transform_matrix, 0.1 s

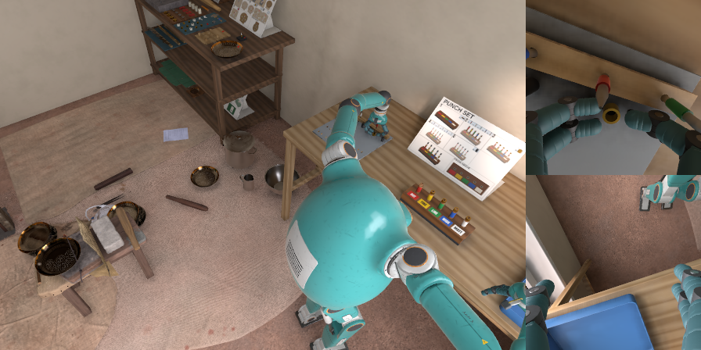R 277 -403 239, 0 0 -100, 0 100 0, 126, tips 0 -75 146, 12 74 147, -12 74 147. L 494 612 12, 4 -3 -100, 59 -81 5, 21, tips 0 20 129, 12 -19 131, -12 -19 130. Base. Camera -531 -544 1306, 22 63 -75, 95 -32 0
right matrix: -1.000 0.002 -0.001 0.277 0.002 1.000 0.003 -0.403 0.001 0.003 -1.000 0.239; gripper: 0.126; thumb: 0.000 -0.075 0.146; index: 0.012 0.074 0.147; middle: -0.012 0.074 0.147
left matrix: 0.809 0.587 0.039 0.494 0.588 -0.808 -0.032 0.612 0.013 0.048 -0.999 0.012; gripper: 0.021; thumb: 0.000 0.020 0.129; index: 0.012 -0.019 0.131; middle: -0.012 -0.019 0.130
base: 0.000 0.000 0.000

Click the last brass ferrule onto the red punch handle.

right matrix: -1.000 0.002 -0.001 0.277 0.002 1.000 0.002 -0.403 0.001 0.002 -1.000 0.238
left matrix: 0.809 0.586 0.038 0.493 0.588 -0.809 -0.031 0.612 0.012 0.048 -0.999 0.012; gripper: 0.015; thumb: 0.000 0.015 0.129; index: 0.012 -0.015 0.131; middle: -0.012 -0.015 0.130
